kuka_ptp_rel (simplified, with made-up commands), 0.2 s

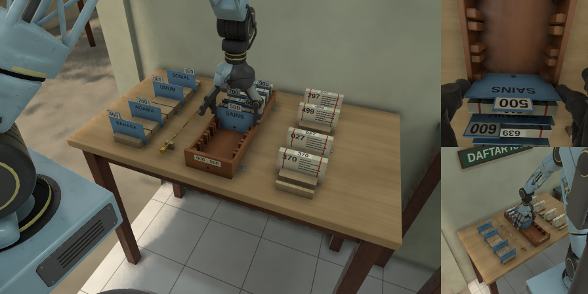R joints 21 38 19 109 -19 36 -88, 684 -64 77, 0 1 -100, -14 99 1, 121, tips 0 -75 176, 30 100 174, 0 70 178, -30 101 174. Torso joints 496. Base. Camera -18 -456 613, 65 41 -64, 52 -85 -2

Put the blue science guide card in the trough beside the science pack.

PTP_REL {A1 -0.04, A2 0.17, A3 -0.06, A4 -0.06, A5 -0.06, A6 -0.10, A7 0.03}
GRIP(122.9)
SET_thumb({thumb_x 0.0, thumb_y -2.1, thumb_z 0.0})
SET_middle({middle_x 0.0, middle_y 3.0, middle_z 0.0})
